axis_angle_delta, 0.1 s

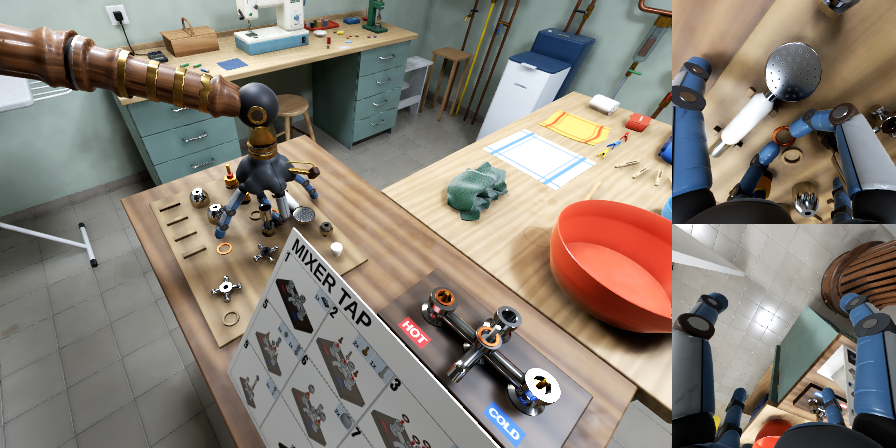R 557 -415 323, 0 0 -100, 0 100 0, 195, tips 0 -110 179, 109 0 179, 0 109 179, -109 0 179. L 551 625 9, -1 0 -100, 21 -98 0, 26, tips 0 23 162, 127 0 171, 0 -23 162, -135 0 166. Base. Camera 439 43 569, 32 62 -71, 91 -41 4

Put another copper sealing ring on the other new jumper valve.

right rotation: 0.95 0.30 0.01 0.1; middle: 0.0 0.0 0.0
left position: 0.1 0.0 0.8; rotation: 0.24 -0.97 0.05 0.6; gripper: 1.2; thumb: 0.0 -0.2 -0.2; index: -0.6 0.0 0.3; middle: 0.0 0.5 -0.3; ring: 0.8 0.0 0.5
base: 0.0 0.0 0.0
